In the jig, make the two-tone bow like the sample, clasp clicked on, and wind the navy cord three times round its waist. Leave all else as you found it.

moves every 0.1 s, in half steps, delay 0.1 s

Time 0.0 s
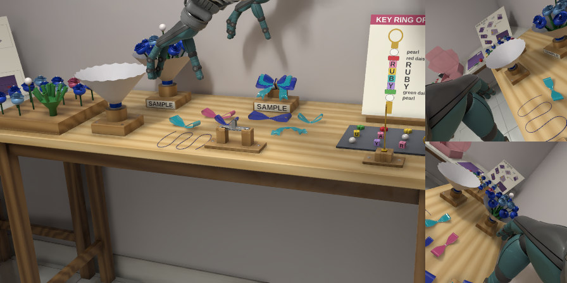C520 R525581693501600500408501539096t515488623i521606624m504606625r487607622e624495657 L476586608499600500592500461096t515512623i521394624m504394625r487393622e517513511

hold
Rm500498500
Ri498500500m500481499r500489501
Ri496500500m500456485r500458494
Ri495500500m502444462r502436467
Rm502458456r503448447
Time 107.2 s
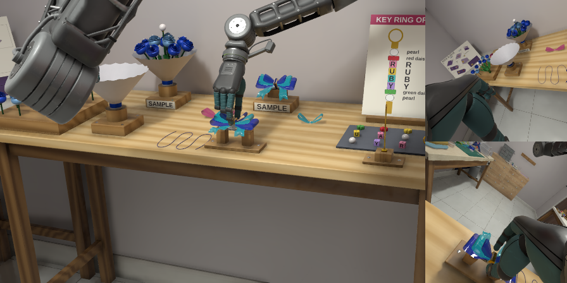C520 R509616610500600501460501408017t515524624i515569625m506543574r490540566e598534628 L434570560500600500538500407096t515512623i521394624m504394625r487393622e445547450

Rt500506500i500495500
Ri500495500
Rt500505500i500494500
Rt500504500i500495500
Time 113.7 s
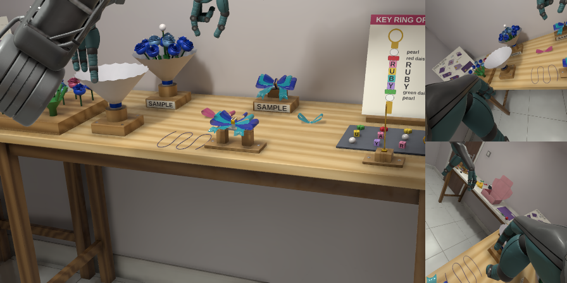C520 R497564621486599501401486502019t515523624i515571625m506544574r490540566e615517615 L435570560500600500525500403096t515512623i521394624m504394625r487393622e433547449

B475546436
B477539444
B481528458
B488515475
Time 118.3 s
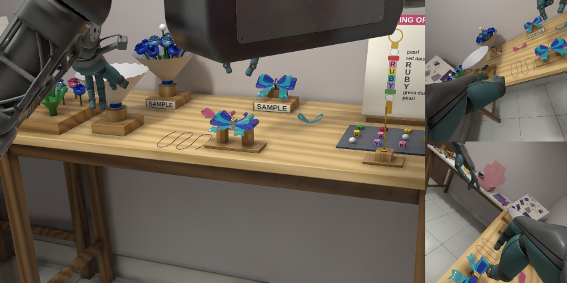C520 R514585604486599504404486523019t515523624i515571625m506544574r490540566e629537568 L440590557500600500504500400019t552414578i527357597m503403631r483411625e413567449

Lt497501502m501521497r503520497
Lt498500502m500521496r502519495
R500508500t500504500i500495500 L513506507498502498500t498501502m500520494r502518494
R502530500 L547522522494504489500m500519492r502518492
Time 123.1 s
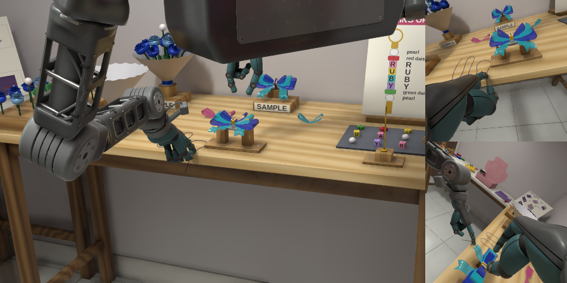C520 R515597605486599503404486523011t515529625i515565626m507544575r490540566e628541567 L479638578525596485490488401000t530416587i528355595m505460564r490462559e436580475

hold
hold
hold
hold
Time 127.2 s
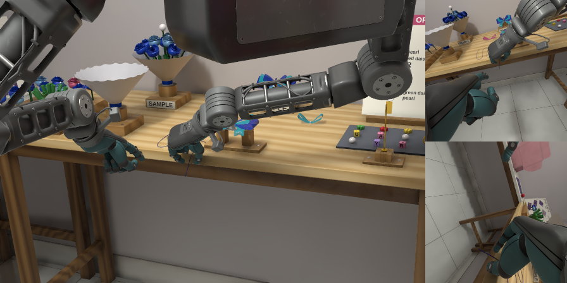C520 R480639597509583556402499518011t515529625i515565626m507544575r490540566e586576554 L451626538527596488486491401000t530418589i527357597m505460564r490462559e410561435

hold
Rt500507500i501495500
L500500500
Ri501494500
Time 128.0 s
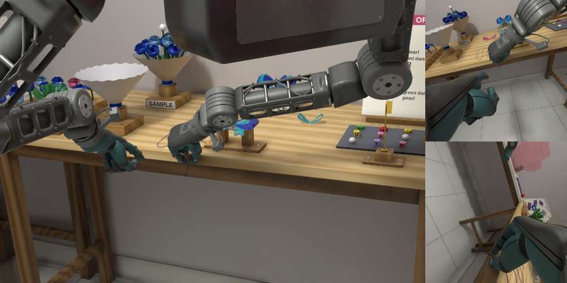C520 R480639597509583556402498518000t515538625i516557626m506544575r490540566e587576554 L451626538527596488486491401000t530418589i527357597m505460564r490462559e410561435

Rt500503499i500497499
Rt501507498i501494498m500500497r500500498
Rr500500497
Rm500500497
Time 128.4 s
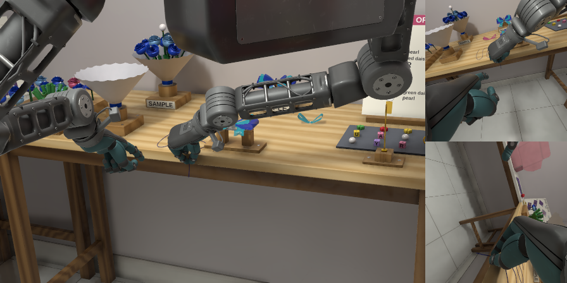C520 R480639597509583556402498518000t515542624i516553626m506544574r490540566e587576554 L451626538527596488486491401000t530418589i527357597m505460564r490462559e410561435

Rm500500497r500500497
Rm500500497
Rr500501498
Rm500500498r500501498
R499498496
R495490487
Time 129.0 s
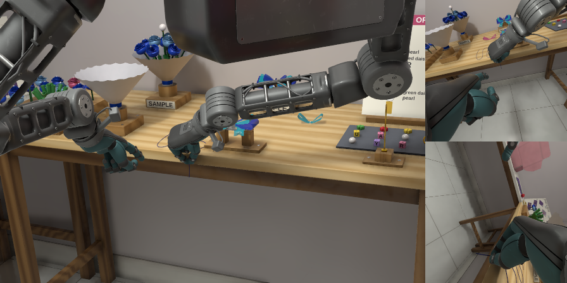C520 R480639597509583556402498518000t515542624i516553625m507544569r490541561e587576554 L451626538527596488486491401000t530418589i527357597m505460564r490462559e410561435

R490476480498500502500
R496454487489500504500
R504438499480500508500
R509432504473500511500
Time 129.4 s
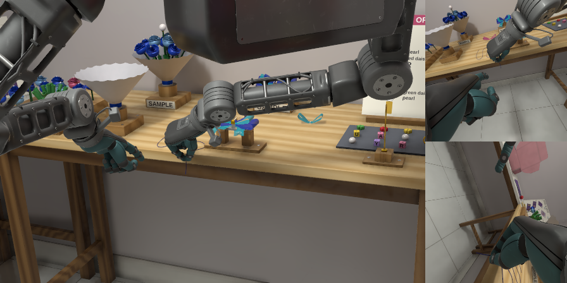C520 R479634593508585553402497518000t515542624i516553625m507544568r490541560e587576555 L451626538527596488486491401000t530418589i527357597m505460564r490462559e410561435

R506438499473500511500
R503464496482500507500
R500488498
hold
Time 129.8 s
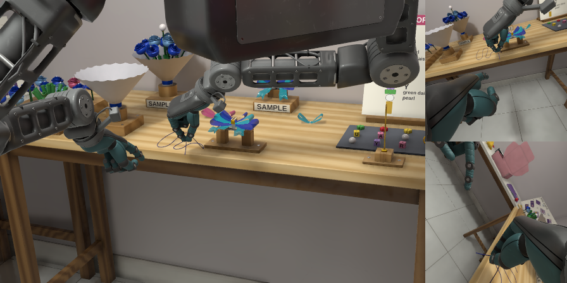C520 R480622593501593538402494519000t515542624i516553625m507544568r490541560e592572560 L451626538527596488486491401000t530418589i527357597m505460564r490462559e410561435

hold
hold
hold
R507496544487500505500
R515490589473500511500
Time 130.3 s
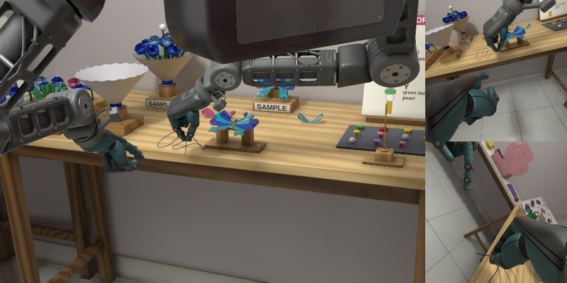C520 R480622593501593536402494519000t515542624i516553625m507544568r490541560e592572560 L451626538527596488486491401000t530418589i527357597m505460564r490462559e410561435

R522484615469500514500
R523486611467500514500
R526490605467502514500
R532490602467502514500
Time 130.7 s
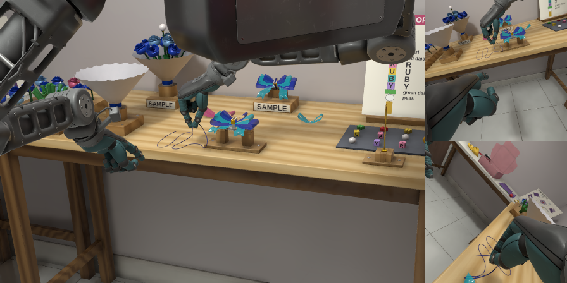C520 R484620615492599514403489521000t515542624i516553625m507544568r490541560e594562571 L451626538527596488486491401000t530418589i527357597m505460564r490462559e410561435

R543494599471504514500
R551498592473506513500 L505502503
R558504585473508511500 L536510515505500497500
R563504584473508511500 L569518530509500496500
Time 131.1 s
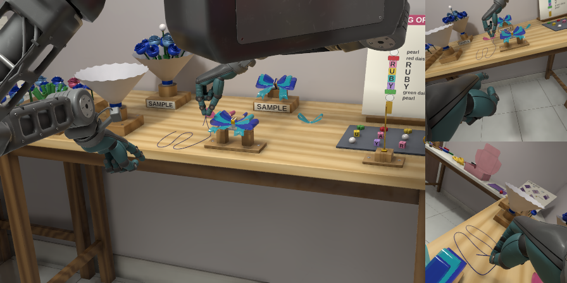C520 R493619635482598493405485527000t515542624i516553625m507544568r490541560e592557577 L452626539527596488486492401000t530418589i527357597m505460564r490462559e410561435

R572508576474508509500 L586522538511500496500
R576508560474506509500 L588520540511500496500
R583510533475500511500 L586520538511500494500
R590512508475494513500 L584522537511500494500
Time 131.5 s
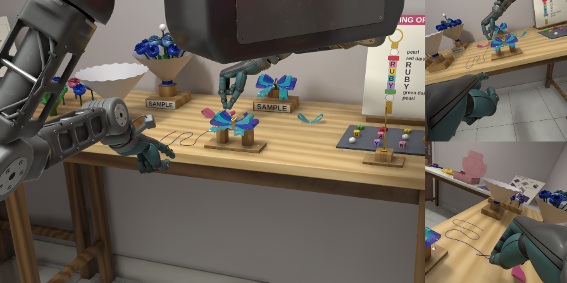C520 R508620649474593475408484535000t515542624i516553625m507544568r490541560e584554580 L470631547530595496486500401000t530418589i527357597m505460564r490462559e420571440

R592514488475492513500 L584522537509500496500
R582514478477490514500 L578520540509500496500
R554510466484492509500 L560516547507500497500
R517506456491496504500 L543514549
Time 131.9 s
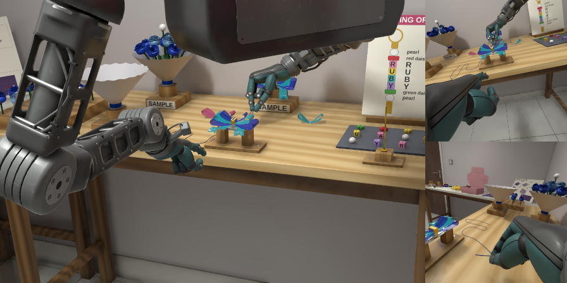C520 R525622647467585460408480533000t515542624i516552625m507544568r490541560e582552582 L486635555534594501486506401000t530418589i527357597m505460564r490462559e433580446

R491506445 L533512549
R469504441498500502500e563528462 L529510551
R458502436 L524510552
R459500441 L523510549
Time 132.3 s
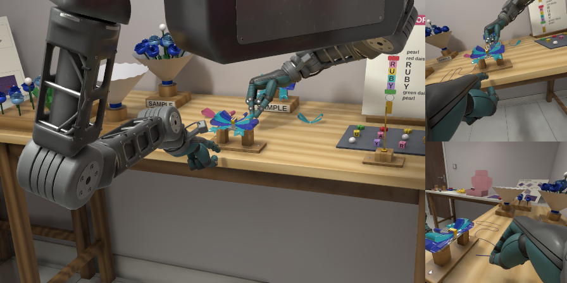C520 R523623634466583455408479532000t515542624i516552625m507544568r490541560e594558575 L494638567534594502486508401000t530418589i527357597m505460564r490462559e441584457

R475500462 L514506529
L506502509
R498500500
hold
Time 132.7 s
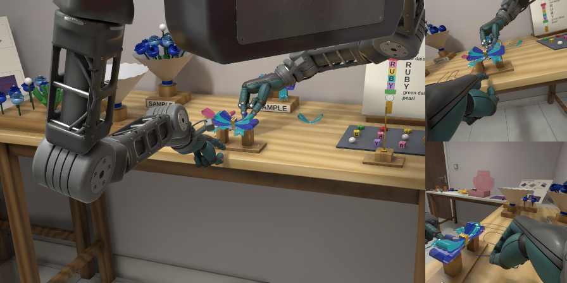C520 R518623627466583455408479532000t515542624i516552625m507544568r490541560e599560571 L497639573534594502486508401000t530418589i527357597m505460564r490462559e445584463

R498502500502502498500
R495516493514512493500
R491528484525522489500
R489522473520518492500
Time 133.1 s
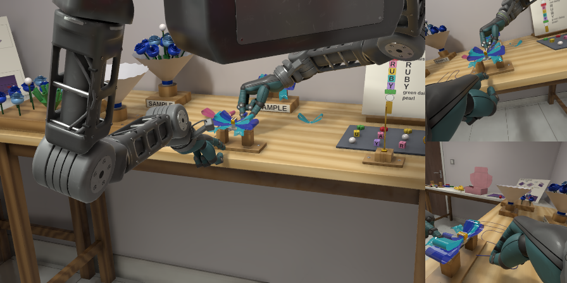C520 R517625627467587463409480536000t515542624i516552625m507544568r490541560e602561569 L497639573534594503486508401000t530418589i527357597m505460564r490462559e445584463

R487510471
R485502474
R487502475
R489502471 L500500500
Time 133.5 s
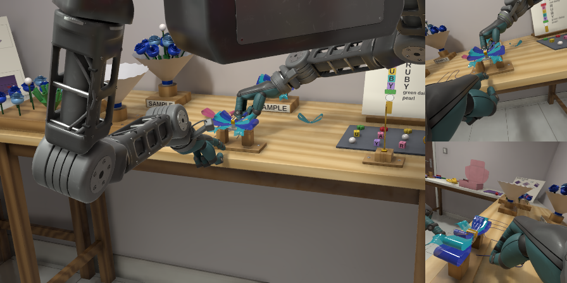C520 R515627622467590470411480540000t515542624i516552625m507544568r490541560e608562565 L497639573534594503486508401000t530418589i527357597m505460564r490462559e445584463

R489504471
R490506478
R493508484
R495508493
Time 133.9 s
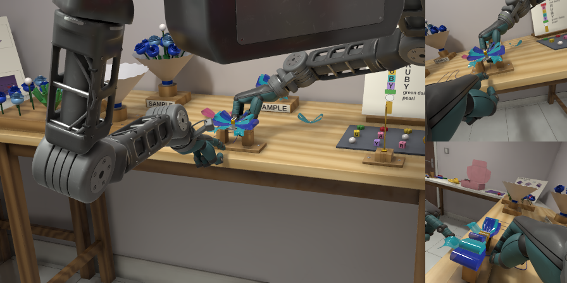C520 R513628616467590470410480540000t515542624i516552625m507544568r490541560e610563563 L497639572534594502486508401000t530418589i527357597m505460564r490462559e445584463

hold
R500500500
hold
L504500503500498500500
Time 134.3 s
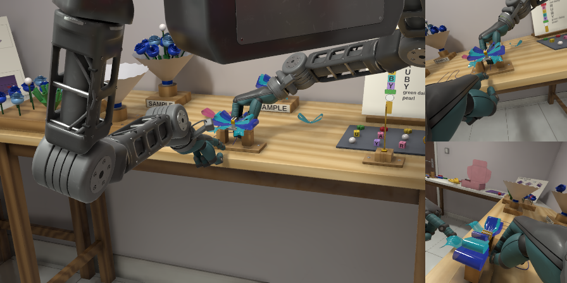C520 R512629616467589470410480540000t515542624i516552625m507544568r490541560e610563562 L497639573534594503486508401000t530418589i527357597m505460564r490462559e445584463

L519498516500490498500
L535496529502482498500
L541494541502484500500
L534498544500490500500
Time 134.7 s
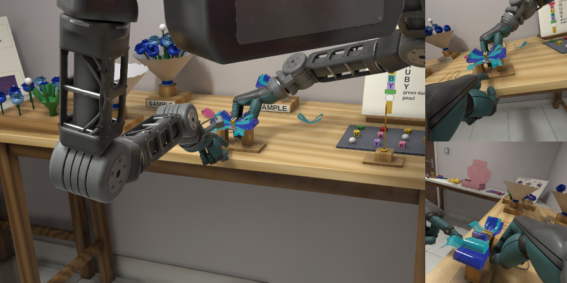C520 R512629615467589470410480540000t515542624i516552625m507544568r490541560e610563562 L502638577534594506494509401000t530418589i527357597m505460564r490462559e451586464

L523498547
L518500544
L513500529
hold
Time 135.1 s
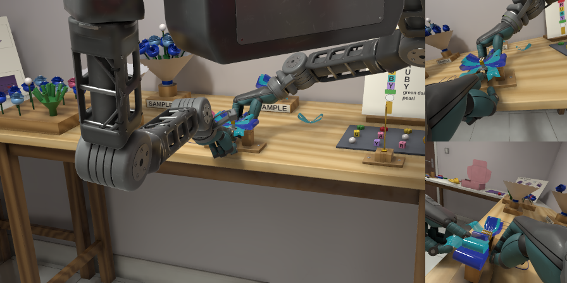C520 R512629616467589470410480540000t515542624i516552625m507544568r490541560e610563562 L507638586534594507497508400000t530418589i527357597m505460564r490462559e458586473

hold
L498500498
hold
L500502500
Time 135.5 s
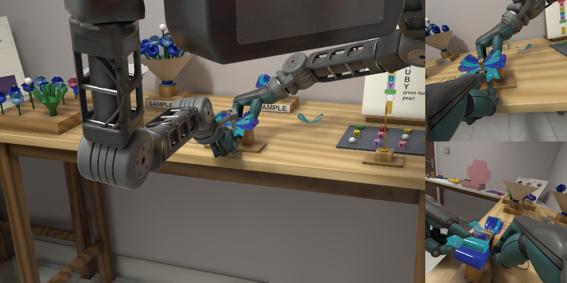C520 R512629615467589470410480540000t515542624i516552625m507544568r490541560e610563562 L507638587534594507497509400000t530418589i527357597m505460564r490462559e459585474

L500508500
L500514500
L502514502
L502514502
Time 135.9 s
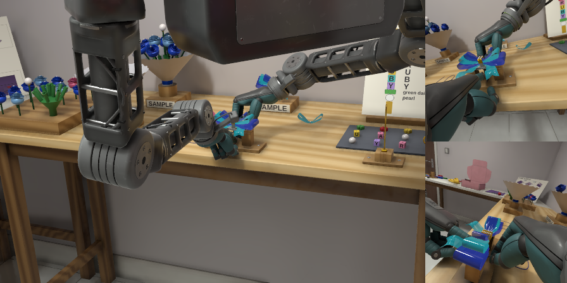C520 R512629615467589470410480540000t515542624i516552625m507544568r490541560e610563562 L507640587534594507497508400000t530418589i527357597m505460564r490462559e459585474

hold
Lm500499501
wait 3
Rt500501499i500499499m500500502r500500502
Rt500495500i500505500m500500504r500499504
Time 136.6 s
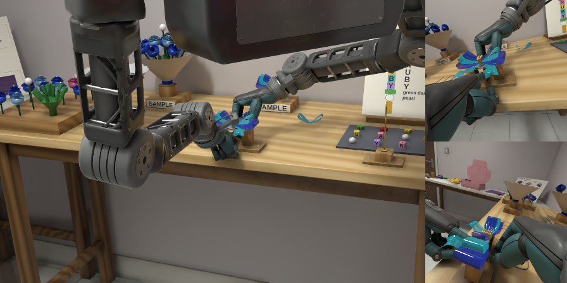C520 R512629616467589470410480540000t515542624i516552625m507544568r490541560e610563562 L507640587534594508497510401000t530418589i527356596m505460563r490462559e460585475

Rt500491500i499508500m500500506r500499505
Rt500491500i499508500r500499504
Ri499505500
hold
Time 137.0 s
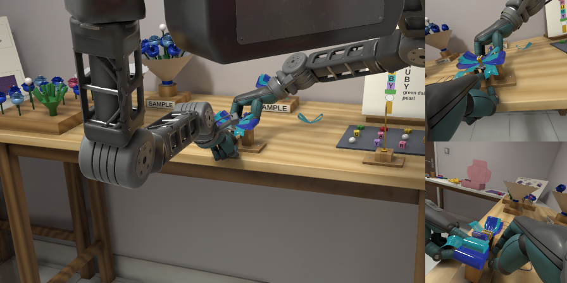C520 R512629616467589470410480540003t515534624i516560625m507544574r490540566e610563562 L507640587534594508497510401000t530418589i527356596m505460563r490462559e460585475

hold
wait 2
R500498502 L499508496
R503490507 L493508486
R509482514 L485506474
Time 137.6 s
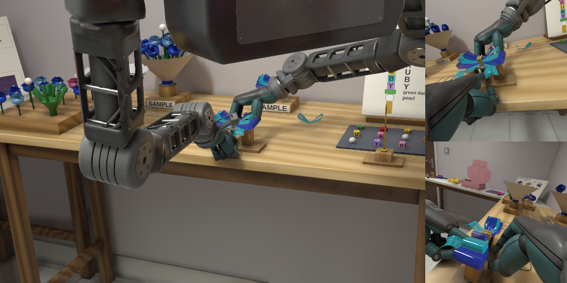C520 R512629616467589470410480540005t515532624i515561625m507544574r490540566e610563562 L507640587534594508497510401000t530418589i527356596m505460564r490462559e459585474

R516470524 L482506466
R519460528502498498500 L484504468
R521446527514496493500e527462520 L489506475i499501501
R517434518527492485500 L493510482
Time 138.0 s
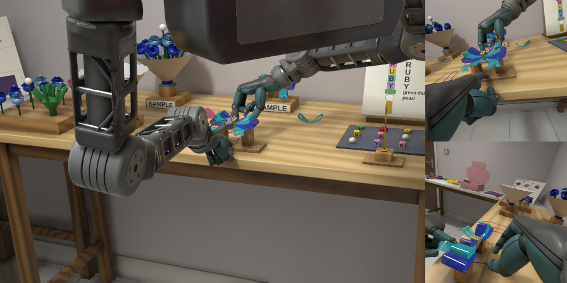C520 R516622621468590472410480539005t515532624i515561625m507544574r490540566e611560564 L504641581534594508497509400000t530418589i528355595m505459564r490462559e457586469

R511424506541488480500 L495514485
R504422491546486477500 L493514482
R495432462536488483500 L489512473
R485444434520494490500 L484506466i499502502
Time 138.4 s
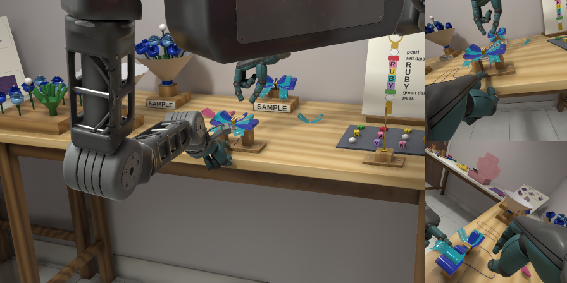C520 R518606622484599497405485526005t515532624i515561625m507544574r490540566e621549568 L502643578534594508497509400000t530418589i528355594m505459564r490462559e455586466

R479454414509498496500 L484494468498504500500
R476462416 L482488476500508500500
R484478448 L482478488500514500500
R493492482 L484474497500516500500
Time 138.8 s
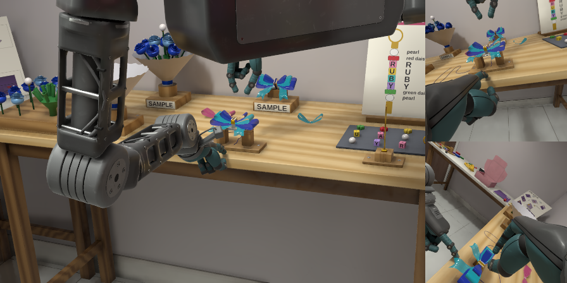C520 R514597606487599504404486523005t515532624i515561625m507544574r490540566e627543566 L499642571534594506493509401000t530418589i528355594m505459564r490462559e451586460

L489482502500510500500
hold
L502500498
hold
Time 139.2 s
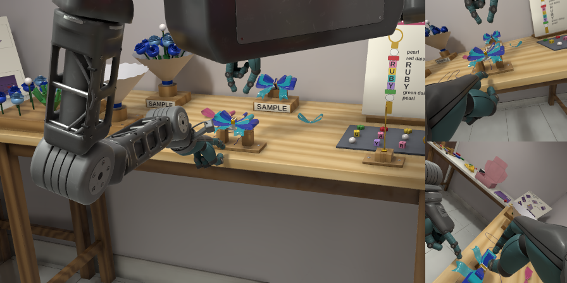C520 R514596605487599504404486523005t515532624i515561625m507544574r490540566e627543566 L497639571535594504487509401000t530418589i528355594m505459564r490462559e445584462

hold
hold
L502500502
hold
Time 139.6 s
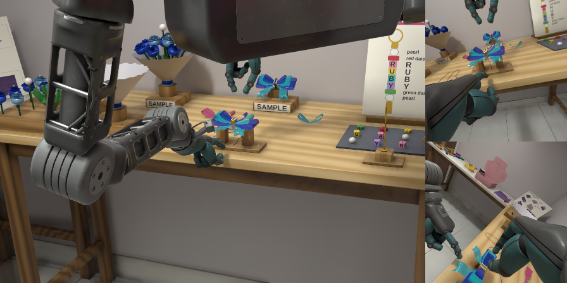C520 R514596605486599503404486523005t515532624i515561625m507544574r490540566e627543566 L497639571535594504487509401000t530418589i528355594m505459564r490462559e445584462

L500500502
hold
hold
L514494519493500503500
L531488539489502506500
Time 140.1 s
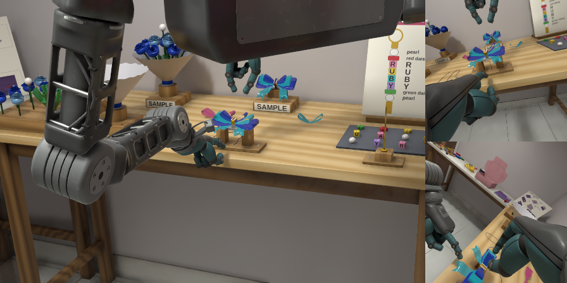C520 R514596605486599503404486523005t515532624i515561625m507544574r490540566e627543566 L497639572535594504487509401000t530418589i528355594m505459564r490462559e445584462

L534490552491502504500
L525496548
L520500545
L518502542
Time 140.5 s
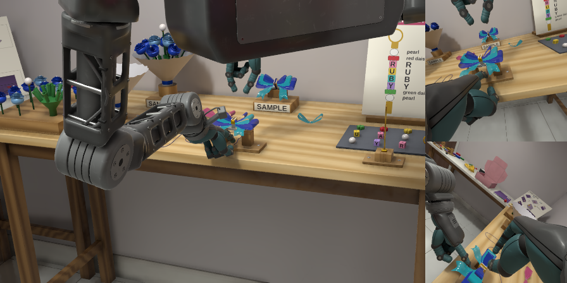C520 R514596605486599504404486523005t515532624i515561625m507544574r490540566e627543566 L504637582532595498486502401000t530418589i528355594m505459564r490462559e450584474

L513500529
hold
Li500500501
hold
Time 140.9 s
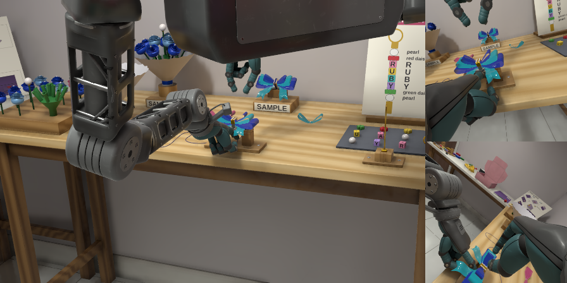C520 R514596605486599503404486523005t515532624i515561625m507544574r490540566e627543566 L506637587532595498486503401000t530418589i528355594m505459564r490462559e453583480

hold
hold
L500508500
L500514500
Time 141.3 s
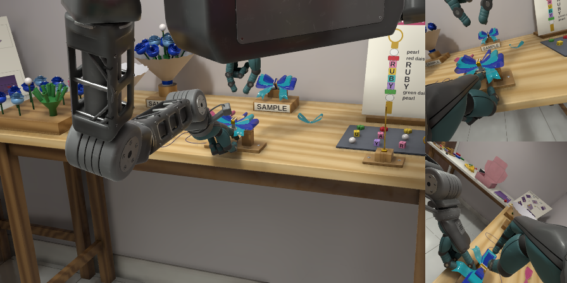C520 R514596605486599503404486523005t515532624i515561625m507544574r490540566e627543566 L506637587532595498486503401000t530418589i528355595m505459564r490462559e453583480

L500516500
L500514498
L496510489
L492506478
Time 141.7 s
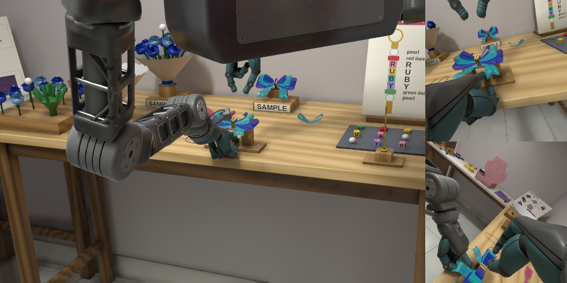C520 R514596605486599503404486523005t515532624i515561625m507544574r490540566e627543566 L506640587532595499486503401000t530418589i528354594m505459564r490462559e454583480

L487506471
L486504469
L487504471
L491506474
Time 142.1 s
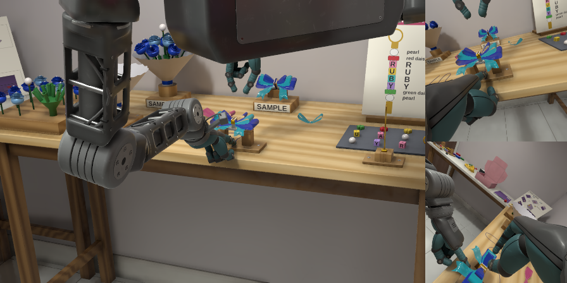C520 R514596605486599503404486523005t515532624i515561625m507544574r490540566e627543566 L503640581532595499486504401000t530418589i529353592m505459564r490462559e452584475

L492510480
L493514484
L493514484
L490512478i498502503
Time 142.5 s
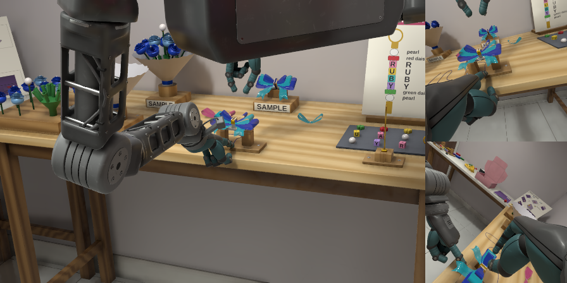C520 R514596605486599503404486523005t515532624i515561625m507544574r490540566e627543566 L502641578533595499486504401000t530418589i530351590m505459564r490462559e450585471

L486510469
L486506469
L492500480
hold
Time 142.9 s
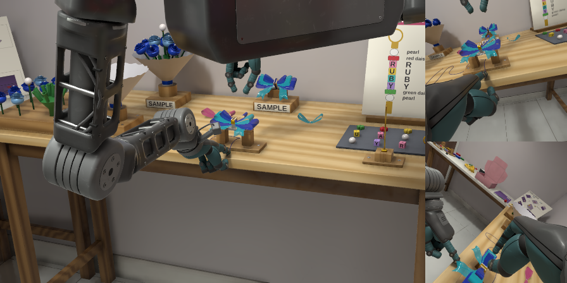C520 R514596605486599503404486523005t515532624i515561625m507544574r490540566e627543566 L499643572532595499486503401000t530418589i529352591m505459564r490462559e448585466

hold
L500502500
hold
Li499502502
L497494495502500498500
L495480487507500497500
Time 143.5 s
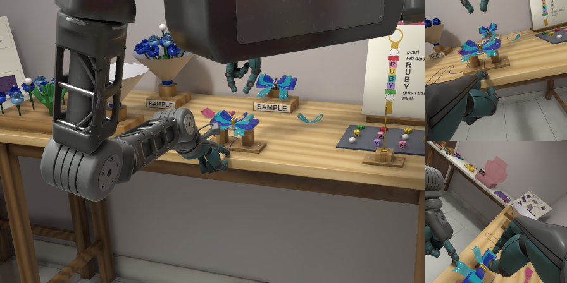C520 R514596605486599503404486523005t515532624i515561625m507544574r490540566e627543566 L499643572533595499486503401000t530418589i528353592m505459564r490462559e447585465

L493476484509500498500
hold
hold
hold
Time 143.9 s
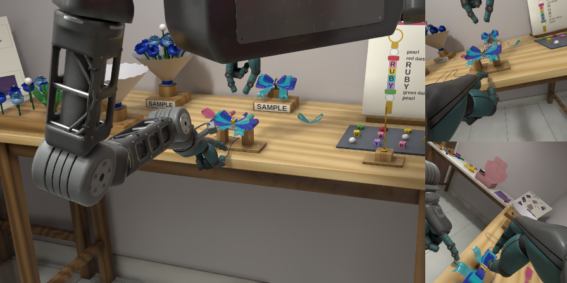C520 R514596605486599503404486523005t515532624i515561625m507544574r490540566e627543566 L498639570534594503486508401000t530418589i528354593m505459564r490462559e445585461

L500500500
hold
L498500498
hold
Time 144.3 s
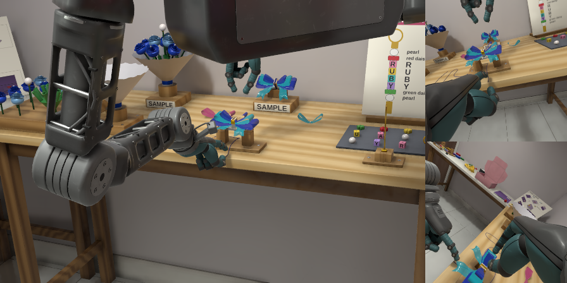C520 R514596605486599503404486523005t515532624i515561625m507544574r490540566e627543566 L498639570534594503486508401000t530418589i528354593m505459564r490462559e445585461

hold
hold
L518496520496482499500
L534492542492468500500e569512524
L543490551494470501500e557506542
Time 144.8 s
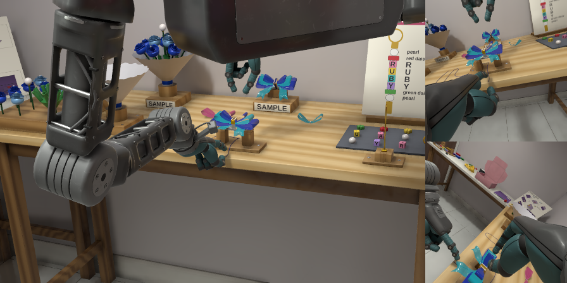C520 R514596605486599503404486523005t515532624i515561625m507544574r490540566e627543566 L498639570534594503487508401000t530418589i528354593m505459564r490462559e449585461

L534492554495480503500e543502548
L524496552498490502500
L523498547500496500500
L514500531
